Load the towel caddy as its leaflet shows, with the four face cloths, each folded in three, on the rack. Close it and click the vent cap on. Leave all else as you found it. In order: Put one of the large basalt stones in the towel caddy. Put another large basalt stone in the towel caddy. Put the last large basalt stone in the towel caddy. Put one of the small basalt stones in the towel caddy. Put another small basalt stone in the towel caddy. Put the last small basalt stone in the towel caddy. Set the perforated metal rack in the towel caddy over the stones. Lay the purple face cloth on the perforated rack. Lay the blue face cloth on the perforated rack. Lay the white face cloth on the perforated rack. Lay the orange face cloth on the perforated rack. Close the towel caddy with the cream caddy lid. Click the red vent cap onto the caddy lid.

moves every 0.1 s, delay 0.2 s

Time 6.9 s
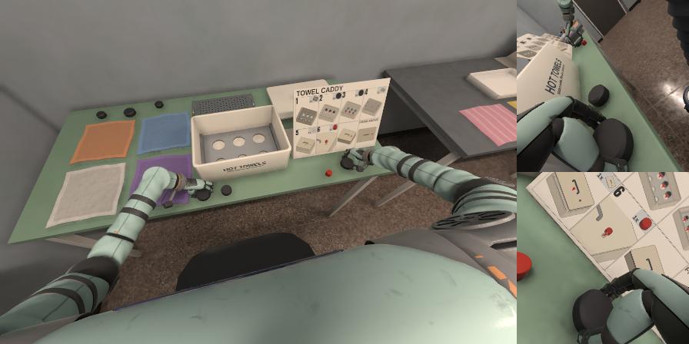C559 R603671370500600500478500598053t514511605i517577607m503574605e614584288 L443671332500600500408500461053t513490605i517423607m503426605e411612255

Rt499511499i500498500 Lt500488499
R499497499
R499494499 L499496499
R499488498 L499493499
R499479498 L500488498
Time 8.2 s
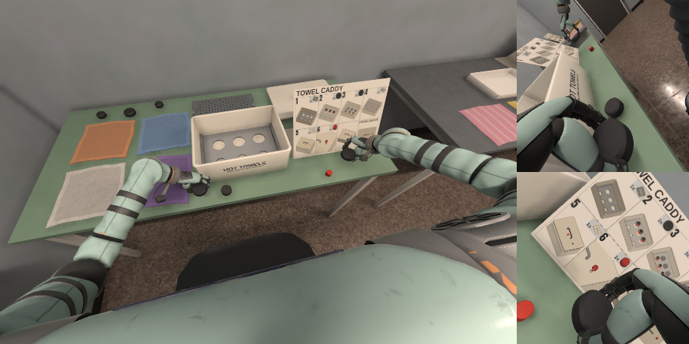C559 R591647366501600500475500597052t513510605i518576607m504574606e623569284 L443655331499600499409499459053t512490605i517424607m503426606e405610253

R468475491500497501500 L501478499500494500500
R467477493 L501477499500494500500
R465481494500498500500 L501477499500493500500e498499499
R462486497500498500500 L501478500500492500500
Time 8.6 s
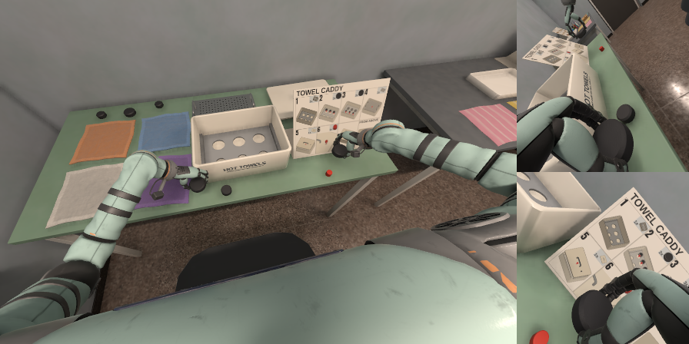C559 R577637363500600500471500596052t513510605i518576607m504574606e624567284 L444646331500600499413499451053t512490605i517424607m503426606e402609253

R461490499500498500500 L501478501501492500500
R461494500 L501481502501492500500
R460496501500499501500 L501484502500492499500
R460496502 L501486503500492499500
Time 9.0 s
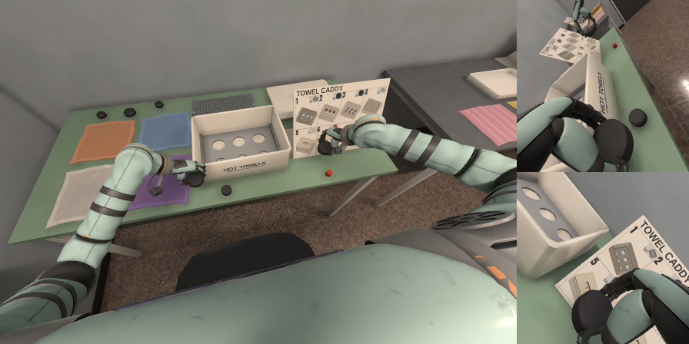C559 R560633362501600500469500595052t513510605i518576607m504574606e619573290 L445637332499600500420499440053t512490605i517424607m503426606e401608253

R460496502500499500500t498512498i500499500 L501488505500492500500
R460496502500498500500 L500490505500492500500
R461496502 L500492505500492500500
R461496501 L500493506501492500500
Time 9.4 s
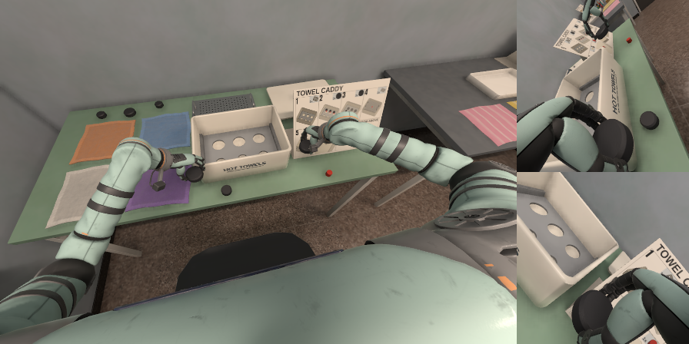C559 R542632364500600500467500594052t512510604i518576607m504574606e610581298 L445632334500600499428499431053t512490605i517424607m503426606e401608254

R461496501501499500500 L501493506501492500500
R460496502 L501493506500491500500
R461496502500499501500 L500494506500491500500
R465496501500499501500 L500495506500493500500
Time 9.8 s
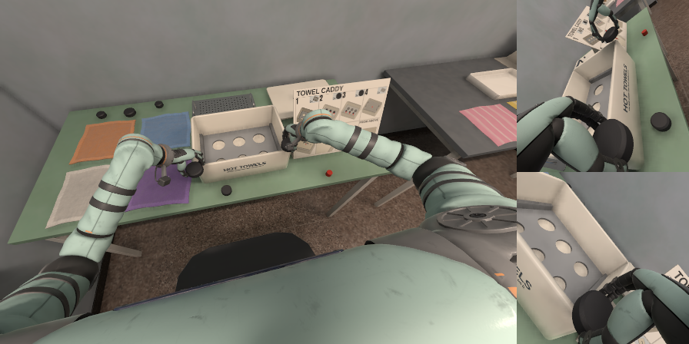C559 R525632365500600500466500594052t512510604i518576607m504574606e597588305 L445630337500600499438499422053t512490605i517424607m503426606e403608256

R471497501500499500500t501512499 L500495505501494500500
R480497500 L501496502501496500500
R488497499 L501497500500497500500
R494497499 L501497500
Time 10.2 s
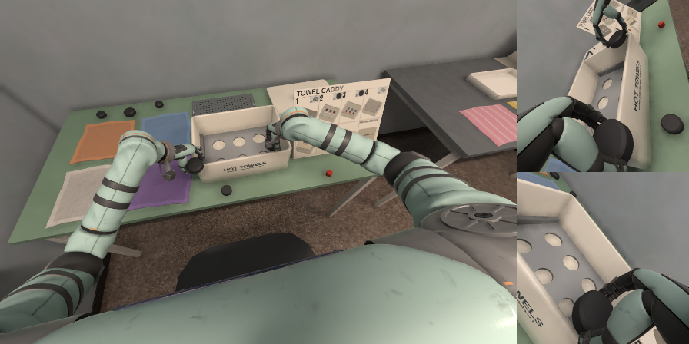C559 R512631366500600500465500594052t512510604i518576607m504574606e587591310 L446629340500600500445500416053t512490605i517424607m503426606e405608258

R499498499
L500498499
Lt501488499m501511498
hold
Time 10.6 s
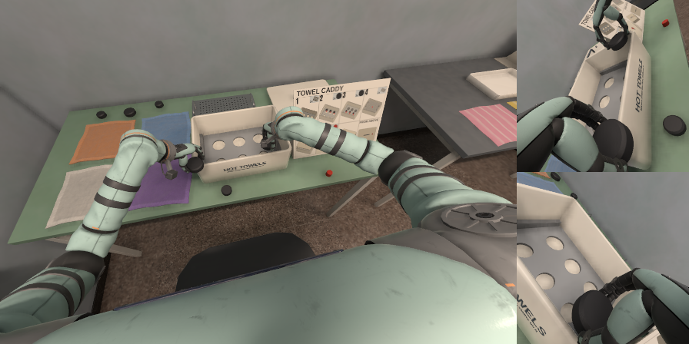C559 R511631366500600500465500594052t513510604i518576607m504574606e586591311 L446629340500600499447500415053t512490605i517424607m503426606e405608258

hold
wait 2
R501498498
hold
R500498499
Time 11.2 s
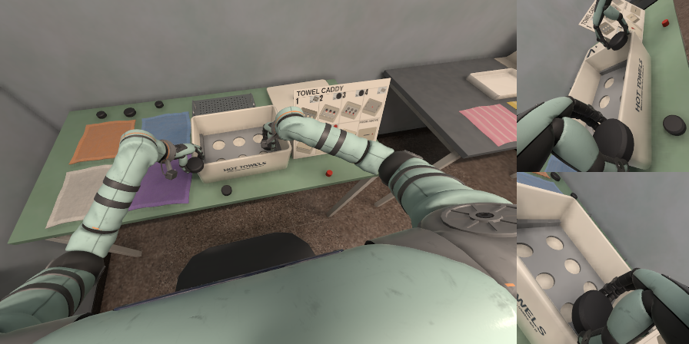C559 R511631366500600500465500594052t513510604i518576607m504574606e586591310 L446629340500600499447500416053t514491605i517424607m504426606e405608258

hold
B504500500
Lt499488498 B514500500
B527500500
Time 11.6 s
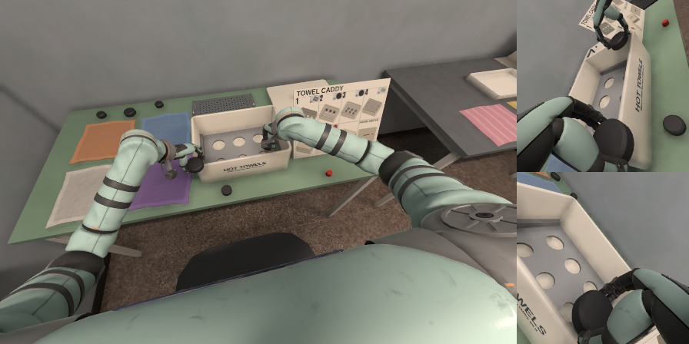C559 R511631366500600500465500594052t513510604i518576607m504574606e586591311 L446629340500600500447500416053t514491605i517424607m504426606e404608259

B540500500
B549500500
B553500500
B552500500
